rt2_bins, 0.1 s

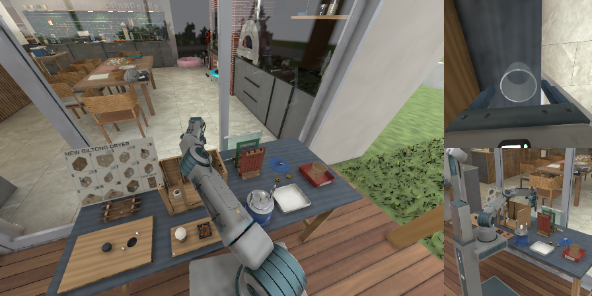R 748 144 90, 0 0 -100, 99 12 0, 100. Base. Camera 7 135 758, 75 -14 -65, -18 -98 0

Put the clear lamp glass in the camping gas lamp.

0 128 128 123 128 128 128 24 128 128 128
